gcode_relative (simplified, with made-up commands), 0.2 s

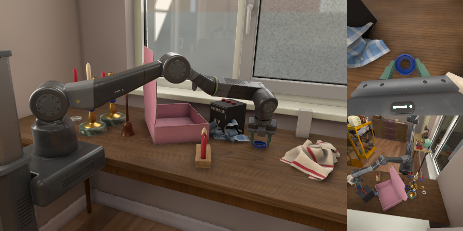R 579 -629 884, 40 5 -91, 12 -99 0, 55. Base. Camera -624 -757 1373, 87 39 -31, 41 -91 2

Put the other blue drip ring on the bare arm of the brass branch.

G91 G1 X-1.6 Y11.5 Z22.8 A-0.1 B-0.6 C2.2 S45.1
